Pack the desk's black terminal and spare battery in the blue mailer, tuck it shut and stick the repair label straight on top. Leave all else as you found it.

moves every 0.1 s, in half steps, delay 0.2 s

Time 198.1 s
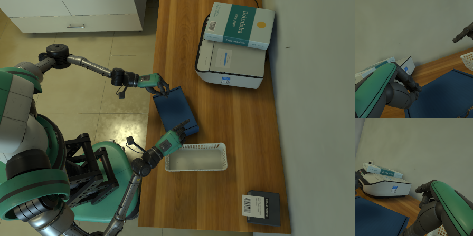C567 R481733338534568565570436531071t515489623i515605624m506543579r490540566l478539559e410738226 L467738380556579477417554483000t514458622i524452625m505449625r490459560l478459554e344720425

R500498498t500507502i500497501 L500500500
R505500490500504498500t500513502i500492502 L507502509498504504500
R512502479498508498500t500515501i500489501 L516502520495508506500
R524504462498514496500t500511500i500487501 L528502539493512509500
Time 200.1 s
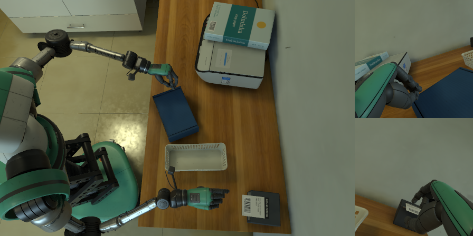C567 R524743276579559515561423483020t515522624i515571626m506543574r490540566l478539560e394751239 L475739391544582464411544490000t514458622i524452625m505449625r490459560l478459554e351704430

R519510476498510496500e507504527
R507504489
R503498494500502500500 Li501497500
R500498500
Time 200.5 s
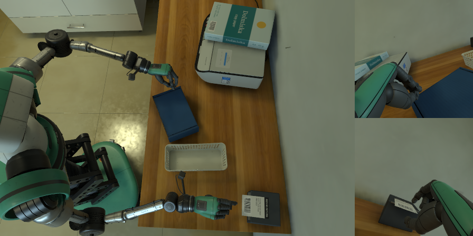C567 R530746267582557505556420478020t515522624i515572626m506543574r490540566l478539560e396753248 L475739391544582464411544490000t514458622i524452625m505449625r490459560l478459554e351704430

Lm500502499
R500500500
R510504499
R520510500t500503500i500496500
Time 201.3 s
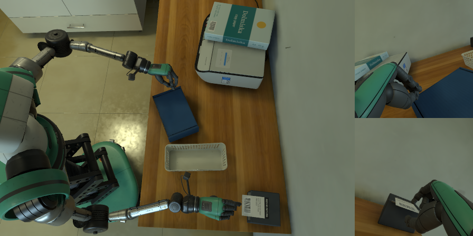C567 R536748267582557504556420478016t515525624i516568625m506543574r490540566l479539559e400753251 L475739391544582464411544490000t514458622i524452625m505449625r490459560l478459554e351704430

R526502497t499498501i499503501m500500501r500500501l500500501
R521500496
R512500497
Rt500499500
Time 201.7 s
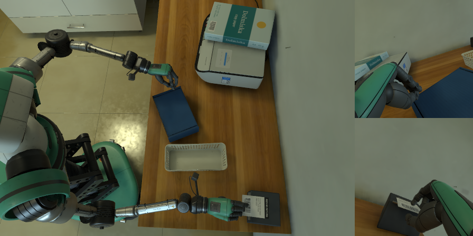C567 R543749266582557504556420477012t515527624i515566625m506543574r490540566l479539559e406751256 L475739391544582464411544490000t514458622i524452625m505449625r490459560l478459554e351704430

hold
Rt500505500i500497500
Rt500506500i500495500
Rt500506500i500494500
Rt500506500i500494500
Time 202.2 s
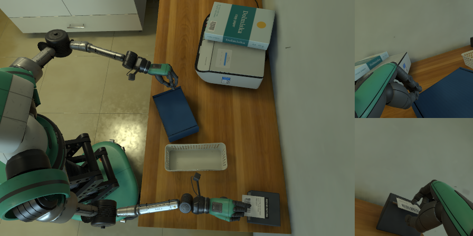C567 R544749266582557504556420477014t515527625i515567626m506543574r490540566l479539560e408750256 L475739391544582464411544490000t514458622i524452625m505449625r490459560l478459554e351704430

Rt500505500i501494500
Rt500505500i501494500
Rt500505500i501494500 Li500498500
Rt500505500i501494500
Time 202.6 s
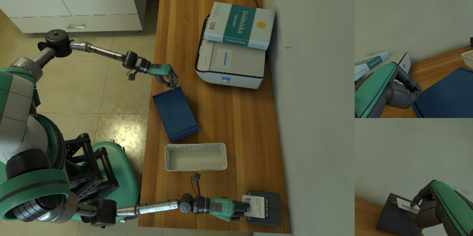C567 R544749266582557504556420477002t515535625i516559626m506543574r490540566l479539560e408750256 L475739391544582464411544490000t514458622i524452625m505449625r490459560l478459554e351704430

Rt500506500i500497500 Lm500501499
Rt501506498i501493498
Rt501510496i502488495m500500497r500500497l500500498 Lt500500499
Rt502514494i503484493l501500497 Lt500500499
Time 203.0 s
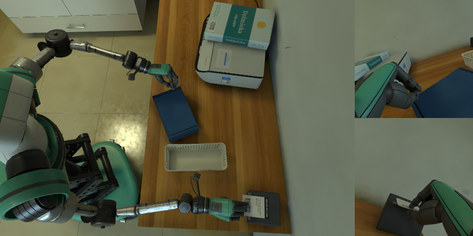C567 R544749266582557504556420477000t515538625i516556627m506543574r490540566l479539560e408751256 L475739391544582464411544490000t514458622i524452625m505449625r490459560l478459554e351704430

Rt501514494i502486494m500500497r500500497 Lt500500501
R498504500m500500497r500500497l501501497 Lt500500501
R494496503m500500497r500500497
R483482504t501511496m500500497r500500497l500500498
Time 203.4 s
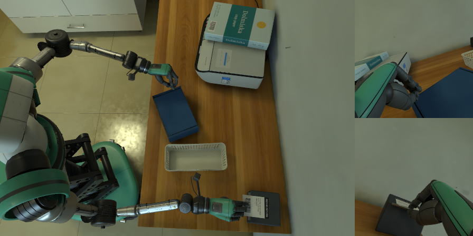C567 R544749266583556504556420478000t516541624i517553626m506544571r490540563l479539557e408750256 L475739391544582464411544490000t514458622i524452625m505449625r490459560l478459554e351704430

R465458510502498502500t501510496i503485493m500500497r500500497l500500498
R446438518502496502500t501506498i503487495m500500497l500500498
R436434532500492504500t500504499i502489496m500500497r500501498l500501498e474496439
R433442543500490504500t500506498i501487495m500500497e473496449
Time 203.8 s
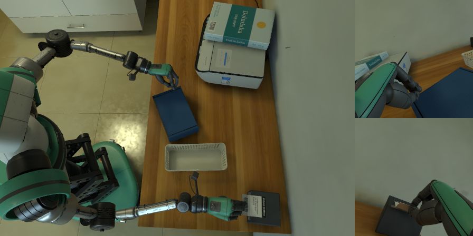C567 R541745267582557504556421477000t515544623i516553626m506544567r490540559l479540554e406751252 L476739391544582464411544490000t514458623i524452625m505449625r490459560l478459554e351704430

R430452555502490502500t500508497i501486494m500501498r500501499l500501499e471500467 Li501497501
R427458561502490500500t501509497r499501499l500501499
R427466567500488500500m500501499
R426476571500488500500r500501499l500501499
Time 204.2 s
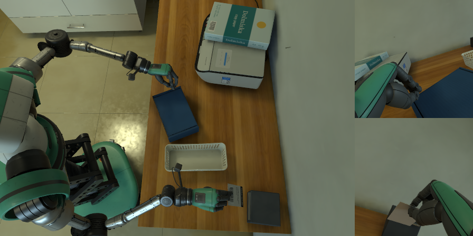C567 R526733276580559510560422480000t515543623i516553625m506544564r490541557l479541552e400750242 L475739391544582464411544490000t514458623i524452625m505449625r490459560l478459554e351704430

R428486573500488500500r500501499e469510511
R432490575500490500500e468510515 Li500499500
R434494578500488498500e470512521
R433498579500488498500e467512525 Lm500502500
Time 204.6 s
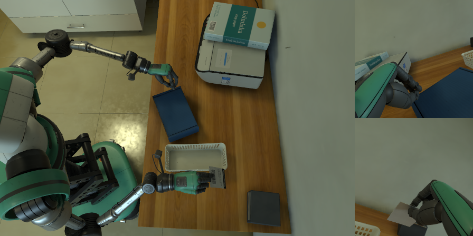C567 R510727291579559516561422485000t515543623i516553625m506545563r490542556l478542551e392753242 L475739391544582464411544490000t514458623i524451625m505449625r490459560l478459554e351704430

R433502581500488500500t501508497i502487495r500501500e469510527
R435498582500488500500t500503499i501492497e473506525
R437500582500488498500t501505498i502490496e491502509
R439500584500488498500t500501500i501494498e499504510
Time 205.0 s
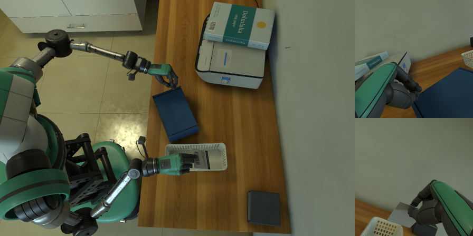C567 R495726309578558523561422490000t515543623i516553625m506545563r490542556l478542551e386755248 L475739391544582464411544490000t514458623i524452625m505450626r490459560l478459554e351704430

R443502587500488500500t500502499i501493497m500500501r500500501l501499501e509504513
R446500589500486500500i501494498e518502518
R454498592500486498500t500504499i501493497e530500521
R462498595500488498500t500505499i501491497e543498531
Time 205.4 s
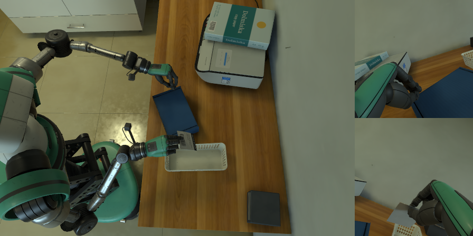C567 R482726327576557529561421495000t515542623i516553625m506545563r490543556l478542551e385756251 L475739391544582464411544490000t514458623i524452625m505450626r490459560l478459554e351704430

R476498598500488500500t501507498i502490496r500500499e561492536 L503504494
R488500599500488500500t501508497i502488495m500500499l500501499e568488543 L507510489500500502500
R494506594500488500500t501509496i503486494e568482541 L514516481502500504500
R495510584500490500500t501510496e565480535 L519520476502498504500
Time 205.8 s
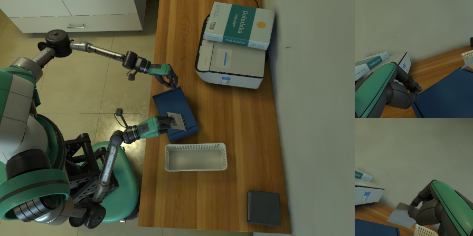C567 R473726348574557536560420501000t515542623i516553625m506545564r490543557l479541552e394755258 L476739391544582464411544490000t514458623i524452625m505450626r490459560l478459554e352704430

R496510558500492500500e554480520 L516518480502498504500
R496510534t500509497e539484508 L512512485
R499506514e520490500 L505504492
R500502504500498502500t500505499i500491496
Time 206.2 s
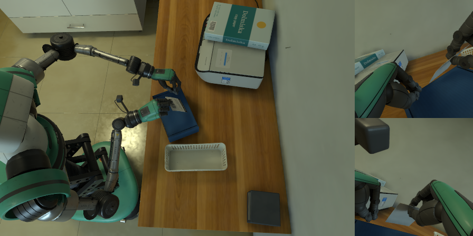C567 R472728365572556541560420505000t516542623i519552625m506545563r490543556l478542551e407751265 L479743387542584465409541489000t514459623i524452625m505450626r490459560l478459554e356707427

Rt500501500i499494498
Rm500500501r499500501l500499501
hold
Rm500499502r500500501
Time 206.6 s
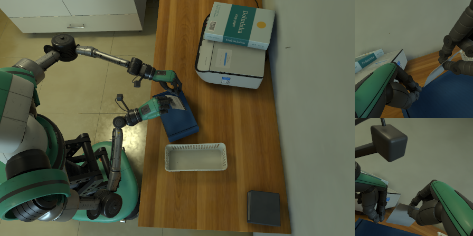C567 R472729368571557542560420506000t516542624i518553625m506545563r490543556l478542551e410750266 L479744386542584465409541490000t514459623i524452625m505450626r490459560l478459554e357707427

R500498498
hold
R500500498
hold
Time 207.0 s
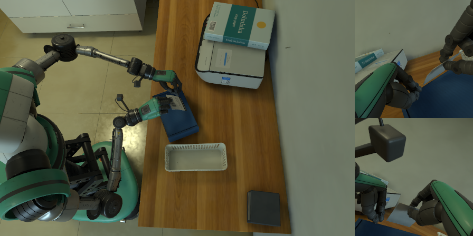C567 R472729367571557542560420506000t516541624i517552625m506544565r490543557l478541552e410750266 L480744386542584465409541490000t514459623i524452625m505450626r490459560l478459554e357707427

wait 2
R500510498
R498520498500502500500
R496530498500502498500
R492534495
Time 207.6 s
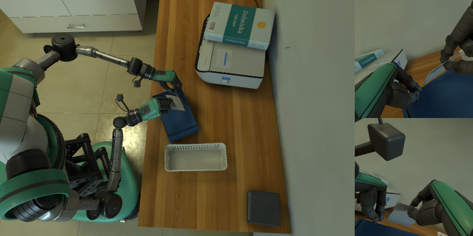C567 R472730367571557542560421506000t516541624i517552625m506544565r490543557l478541552e409750265 L480744386542584465409541490000t514459623i524452625m505450626r490459560l478459554e357707427

R485536492502500496500
R477534492503500494500
R477534494503500492500
R479536494503500492500
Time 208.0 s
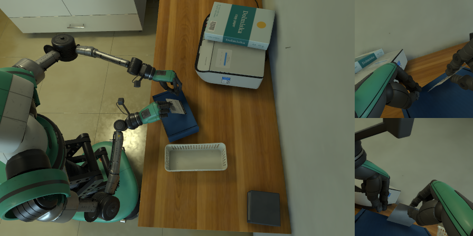C567 R470737366572556541559420505000t516541624i517552625m506544565r490543557l478541552e406751263 L480744386542584465409541490000t514459623i524452625m505450626r490459560l478459554e357707427

R485532494501500494500
R490526497500500496500
R494514499
Re504498496
